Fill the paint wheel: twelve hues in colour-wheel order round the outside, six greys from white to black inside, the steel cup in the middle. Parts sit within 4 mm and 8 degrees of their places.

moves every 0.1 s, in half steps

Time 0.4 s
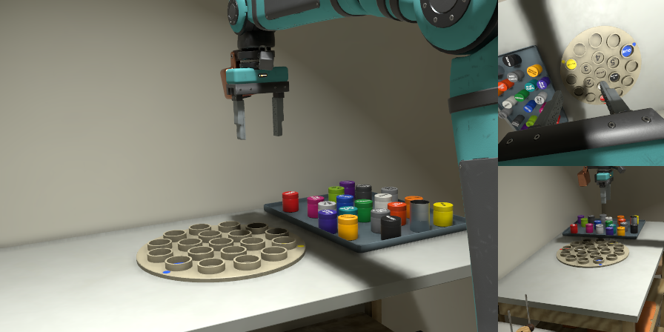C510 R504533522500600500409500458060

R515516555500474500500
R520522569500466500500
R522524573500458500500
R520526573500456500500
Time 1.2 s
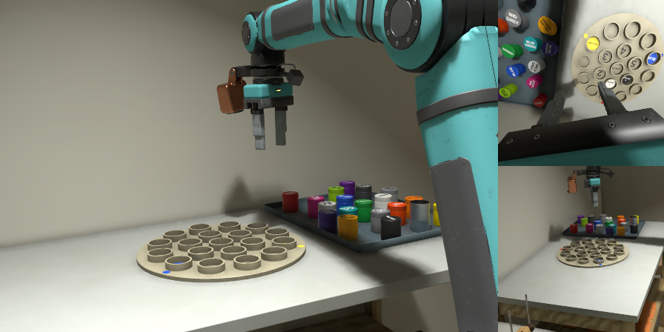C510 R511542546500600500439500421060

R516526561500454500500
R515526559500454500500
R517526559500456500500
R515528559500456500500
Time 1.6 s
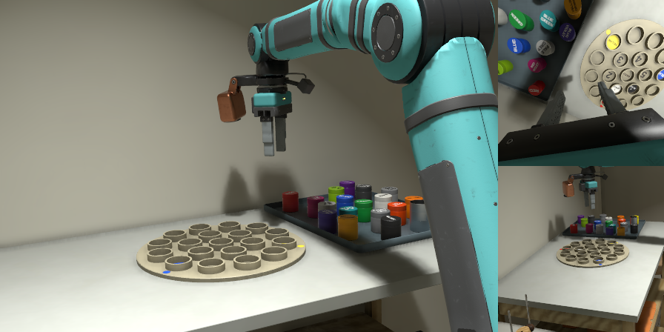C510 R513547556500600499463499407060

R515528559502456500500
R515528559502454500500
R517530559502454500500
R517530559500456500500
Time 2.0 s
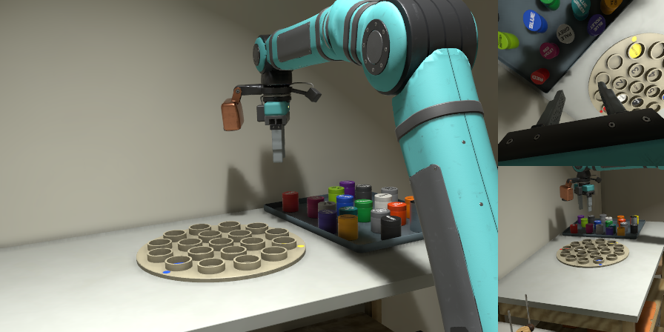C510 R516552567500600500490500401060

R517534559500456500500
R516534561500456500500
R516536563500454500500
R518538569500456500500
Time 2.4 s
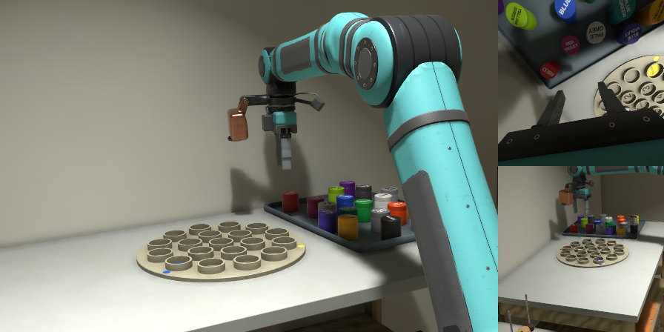C510 R519559578500600500517500401060

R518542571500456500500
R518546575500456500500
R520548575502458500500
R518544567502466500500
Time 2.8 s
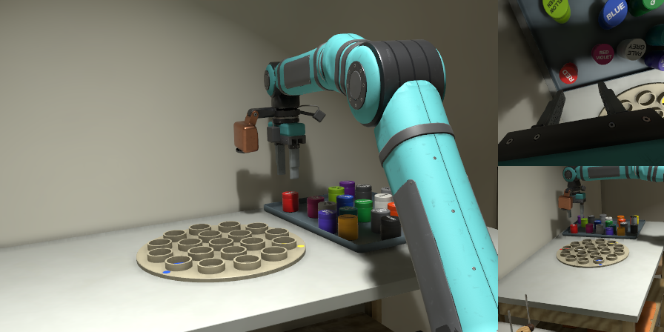C510 R522567591500600500542500409060

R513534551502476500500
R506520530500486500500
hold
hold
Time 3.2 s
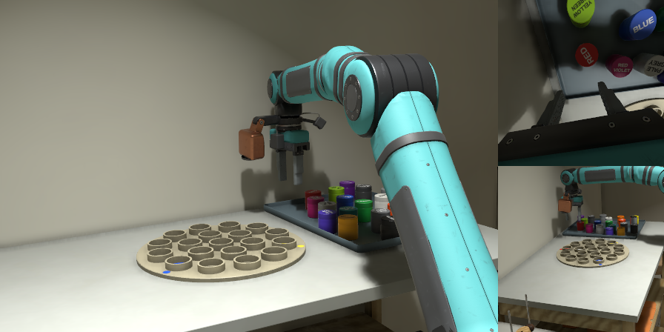C510 R523571597500600499549500413060

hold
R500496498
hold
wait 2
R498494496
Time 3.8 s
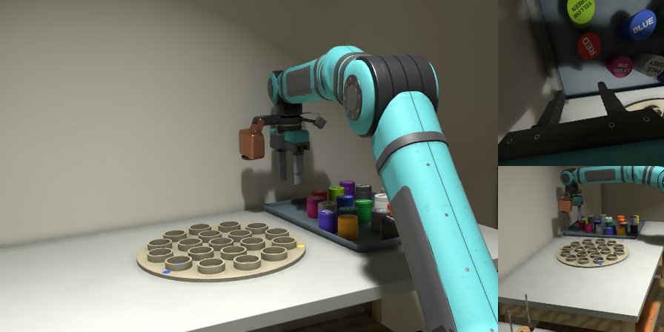C510 R523571597500600500549500413060

hold
R498494496
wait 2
R508496498
R520496499
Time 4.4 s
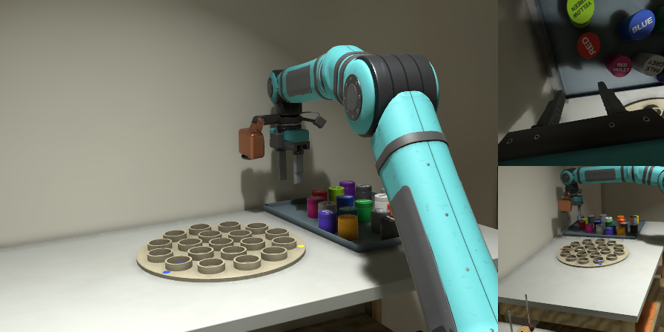C510 R523571597500600500549500413060

R542498500
R562498504
R574498504
R574496506
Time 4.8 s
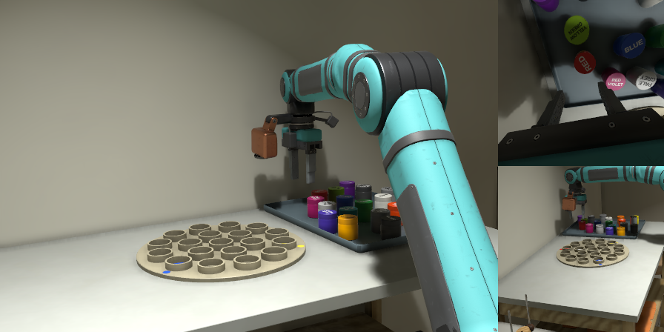C510 R533571598500600500549500413060

R560498504
R542498502
R522498499
hold
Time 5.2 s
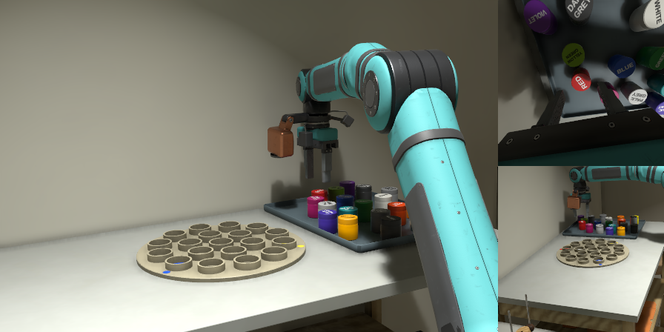C510 R541571599499600500549500413060

hold
hold
R500516498
R500536498
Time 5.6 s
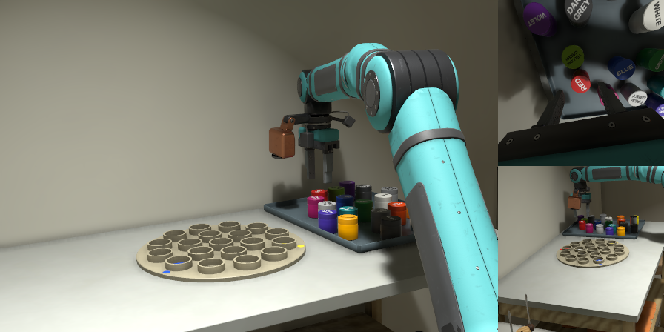C510 R542572599500600500549500413060

R500554498
R500558498
R500550498
R500536498
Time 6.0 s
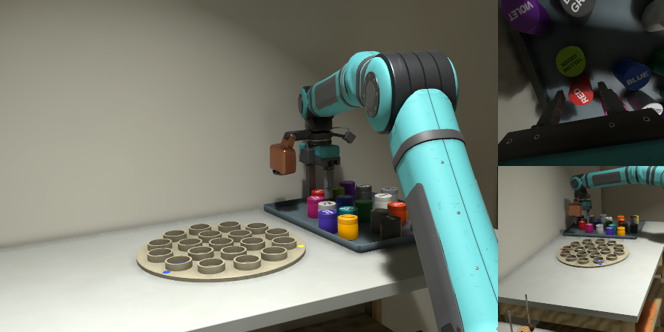C510 R542582599500600500549500413060

R498520498
R498508498502500500476
hold
hold
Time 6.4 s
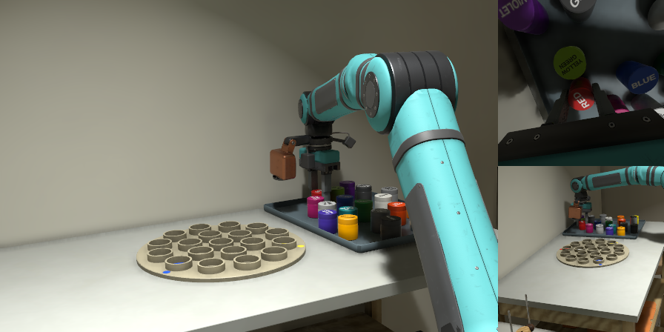C510 R542584599500600500549500413040

R500498498
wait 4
R498484496500500500504
R498468496
R492434494
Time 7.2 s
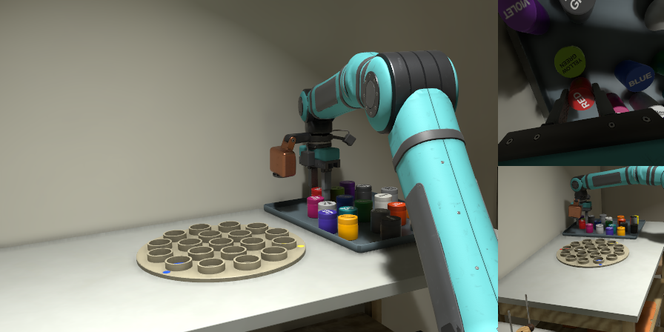C510 R542582599500600500549500413040

R483410489
R456408471500504498500
R427424452500510498500
R400452436500518500500
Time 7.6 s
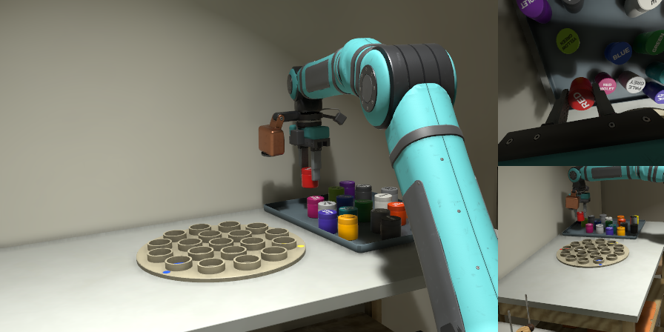C510 R533568594500600500546500411040

R388472429500522500500
R384490427500526500500
R384496427500528500500
R382498425500532502500
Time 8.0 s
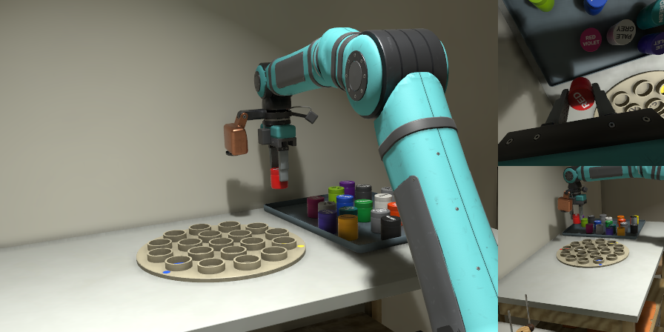C510 R513566582501600500531500405040

R382496425500532502500
R382496425500532502500
R384496427500532500500
R384498427500532500500
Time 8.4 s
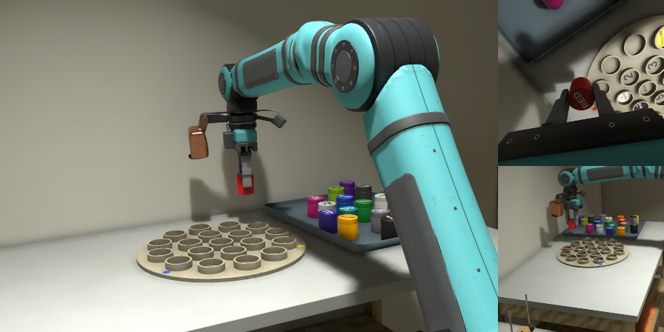C510 R493566569501600500512500401040

R386502427500530500500
R390508429500526502500
R400512436500520502500
R423510449500514502500
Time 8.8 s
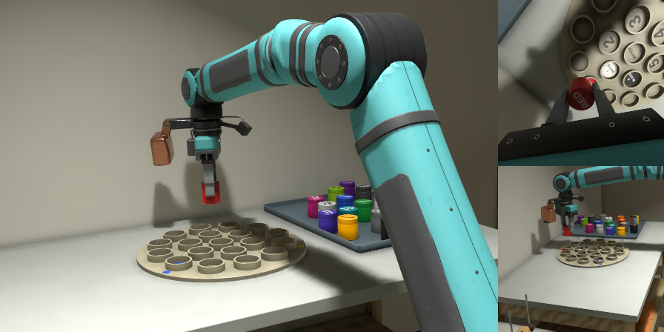C510 R474568557500600500497500400040

R448508465500510502500
R473504480
hold
R498498498500500500500
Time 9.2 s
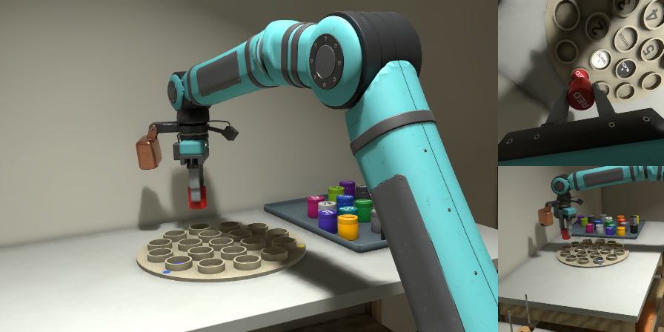C510 R469569554500600500494500400040

hold
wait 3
R504496500
hold
hold
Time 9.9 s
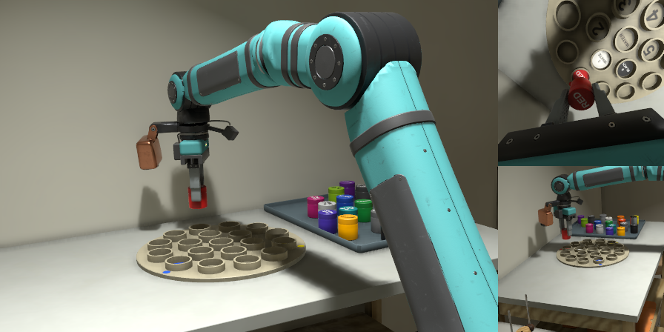C510 R469569554500600500494500400040

hold
R502498498
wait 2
R502514498
R502534498
R502552500
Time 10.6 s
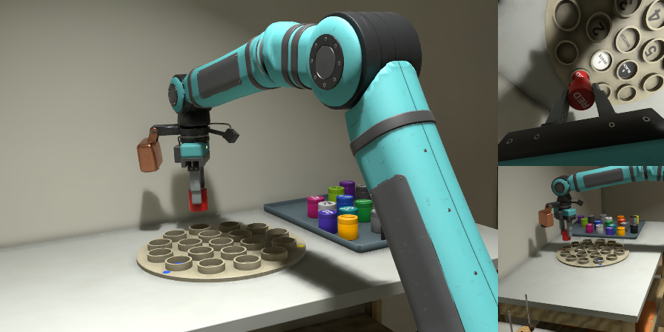C510 R470571554500600500494500400040

R502558500
R502552498
R502540498
R502526498
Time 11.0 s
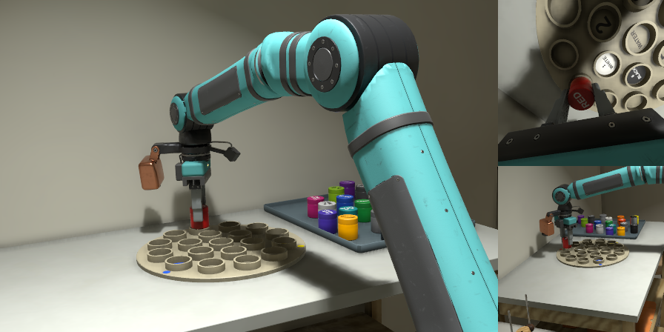C510 R470581554500600500494500400040

R502516500
hold
R502502498
hold
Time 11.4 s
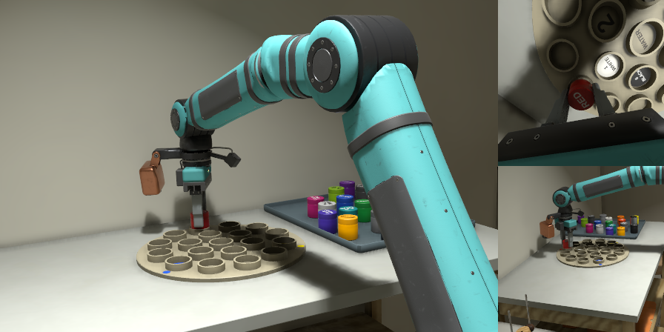C510 R470583555500600500494500400040

hold
R500498498500500500512
R500496498
R500484498
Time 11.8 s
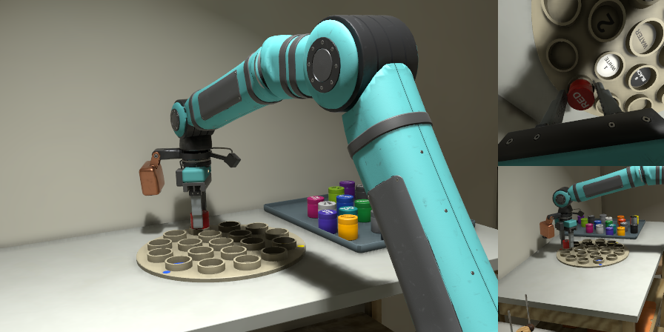C510 R470583554500600500494500400052

R504468498
R516442499
R536426500
R570428500
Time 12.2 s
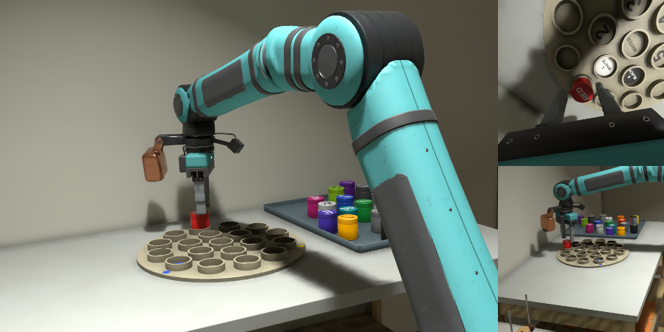C510 R473574555500600500494500400052

R602448500500500500508
R626472501
R634488502
R636496502
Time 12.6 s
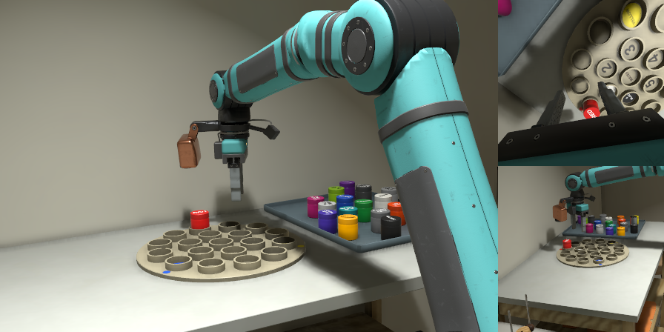C510 R494569555500600500494500400060

R634498502
R636498502
R634496500
R634498500
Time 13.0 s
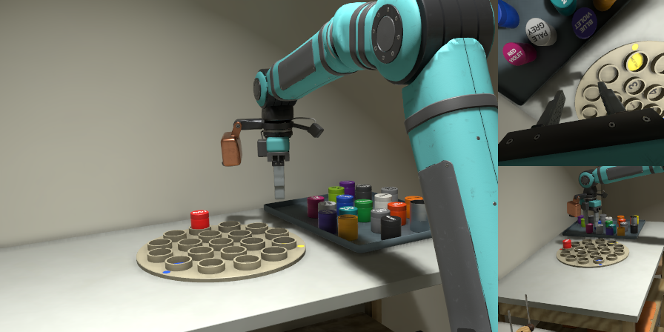C510 R517570556499600500494500400060

R634496500
R634498502
R634498502
R634498502
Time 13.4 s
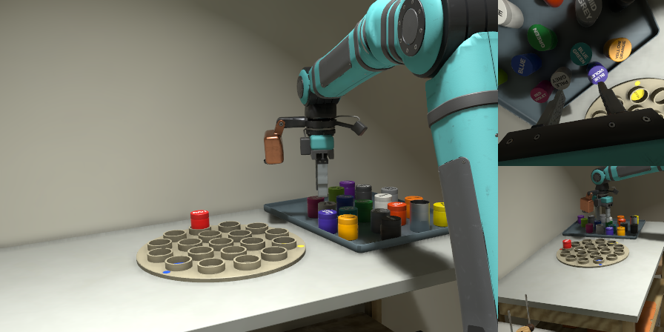C510 R541570556499600500494500400060

R634496500
R634496500
R632498500
R626502501
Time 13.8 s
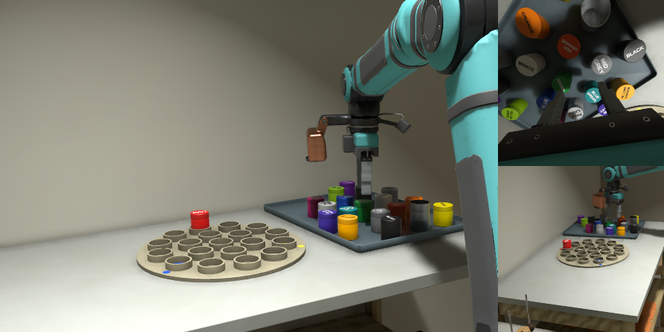C510 R564570557499600500494500400060

R614504501
R588504499
R560502498
R532500498
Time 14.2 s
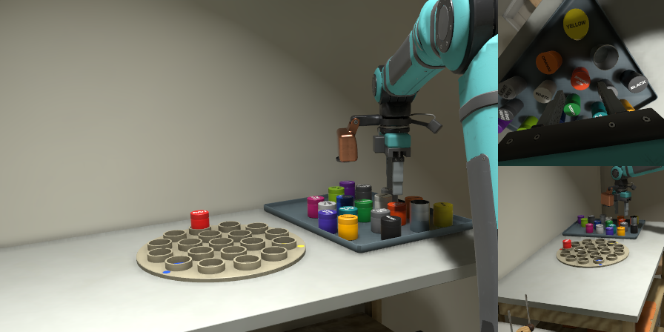C510 R579571557499600500494500400060

hold
hold
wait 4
R496498496
hold
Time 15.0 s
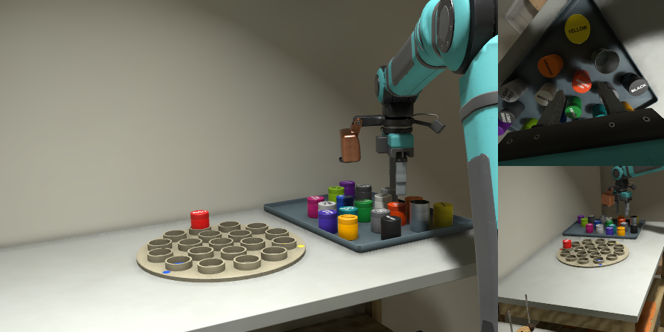C510 R580571557500600500494500400060

hold
R498496498
hold
hold
R500516498
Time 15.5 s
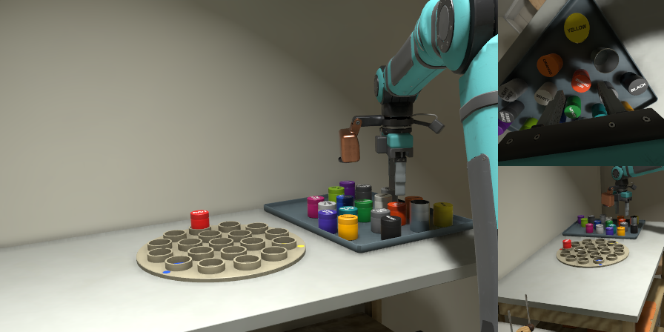C510 R579571557500600500494500400060

R500536498
R500554498
R498558498
R498550496
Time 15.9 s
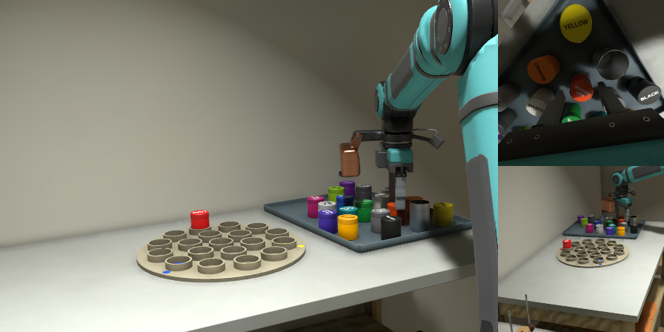C510 R579580557500600500494500400060

R498536498
R500518496
R500508498500500500476
R500502498
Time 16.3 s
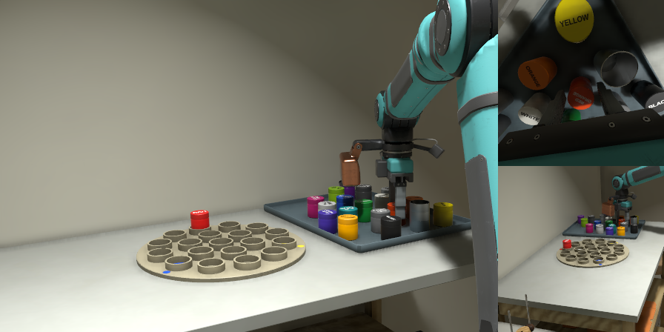C510 R579584557500600500494500400046

hold
R498500498
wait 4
R498486498500500500504
R498470498
R494436498
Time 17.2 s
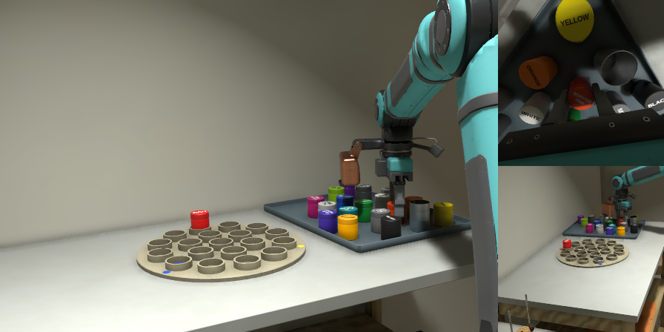C510 R579583557500600500494500400040

R484412497
R452408497
R416422497
R386450499
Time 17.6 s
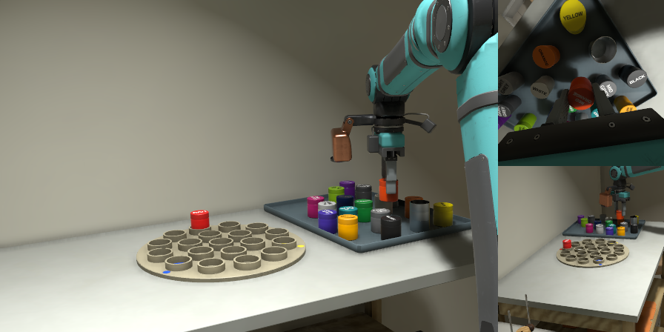C510 R573569557500600500494500400040

R372474498
R368490498
R366496498
R366496498
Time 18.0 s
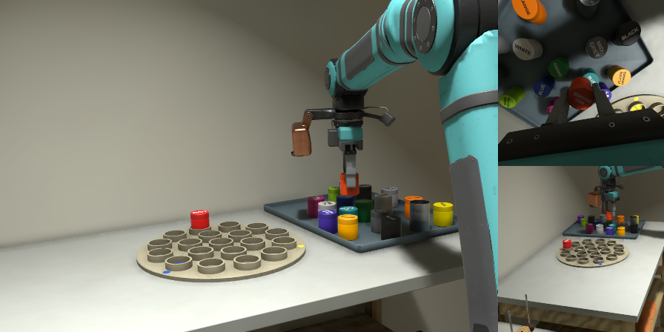C510 R550566557500600500494500400040

R366496498
R366496498
R366496498
R366498498
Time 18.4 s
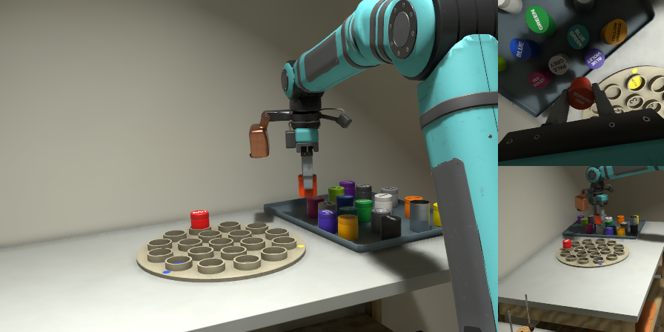C510 R527566557500600500494500400040

R366498500
R366500498
R368502498
R374508499
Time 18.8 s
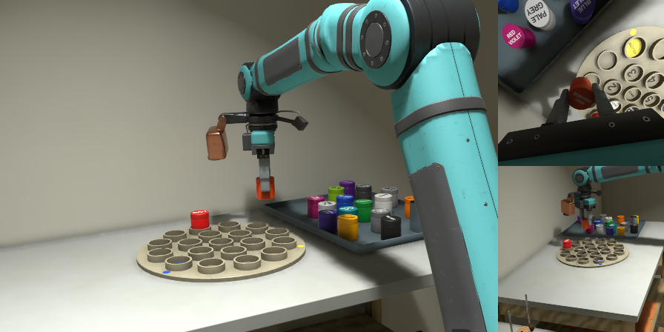C510 R504566557500600500494500400040

R384510499
R410512499
R440508498
R470504498
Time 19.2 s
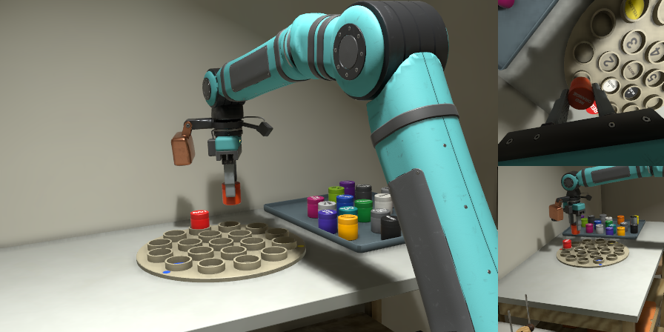C510 R487568557500600500494500400040

hold
hold
R500496498
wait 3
R502498498
R504498498
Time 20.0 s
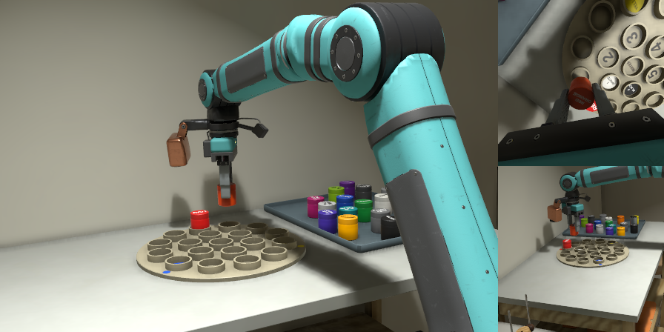C510 R485569557500600500494500400040

hold
hold
hold
R500514500
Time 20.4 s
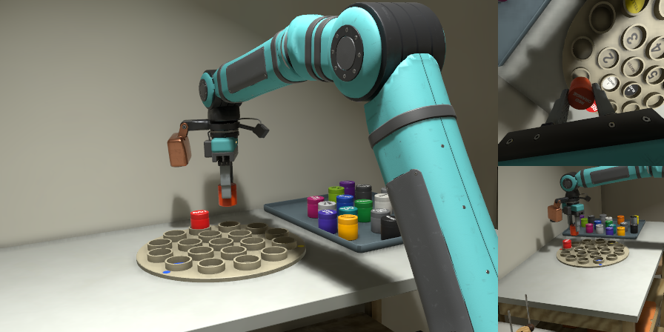C510 R486569557500600500494500400040

R502534500
R502552498
R502558498
R500552498
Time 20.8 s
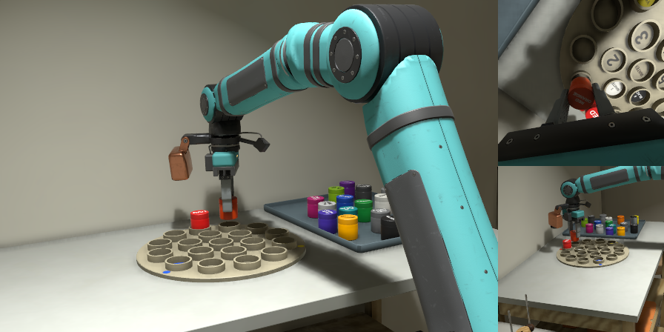C510 R486578557500600500494500400040

R500542498
R500528498
R502516498
hold
